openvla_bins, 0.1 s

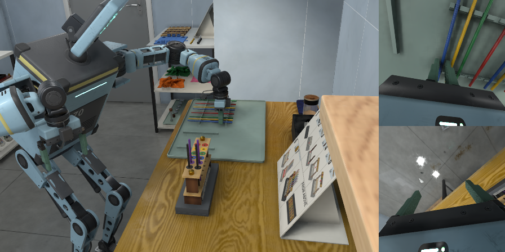R -372 98 1127, 5 89 44, 71 -35 61, 110. L 152 -25 1782, 5 89 45, 19 -45 87, 15. Base. Camera 804, -5 -89 -45

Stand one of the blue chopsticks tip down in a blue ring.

128 128 128 128 128 128 255 128 129 129 128 128 128 34 128 128 128
